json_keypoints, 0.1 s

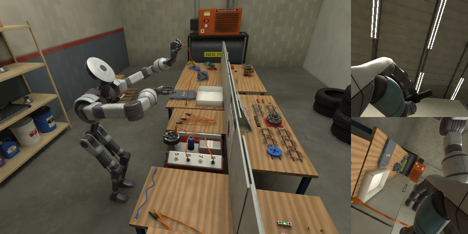R 643 286 438, 90 40 -15, -41 91 -1, 50, tips 21 23 153, 34 93 154, 9 93 155. L 709 324 838, 68 -69 26, 18 -19 -97, 12, tips 21 -40 153, 35 -74 155, 8 -72 154. Base. Camera 999 -1333 1148, -18 84 -52, 98 18 -4
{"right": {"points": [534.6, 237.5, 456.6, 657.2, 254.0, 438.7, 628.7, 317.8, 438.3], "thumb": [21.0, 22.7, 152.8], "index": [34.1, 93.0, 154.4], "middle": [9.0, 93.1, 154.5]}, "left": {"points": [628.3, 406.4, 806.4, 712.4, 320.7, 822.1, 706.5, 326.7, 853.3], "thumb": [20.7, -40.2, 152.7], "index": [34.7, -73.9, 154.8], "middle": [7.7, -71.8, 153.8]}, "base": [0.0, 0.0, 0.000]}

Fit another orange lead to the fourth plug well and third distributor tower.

{"right": {"points": [539.9, 282.7, 455.6, 661.6, 305.4, 437.7, 629.6, 367.9, 437.3], "thumb": [21.2, 22.5, 152.8], "middle": [8.9, 92.8, 154.5]}, "left": {"points": [617.0, 409.7, 862.1, 700.3, 325.5, 884.0, 696.5, 329.3, 903.5], "thumb": [25.8, -73.9, 138.8], "index": [30.8, -55.3, 147.7], "middle": [7.3, -56.4, 146.0]}, "base": [0.1, 0.0, 0.000]}
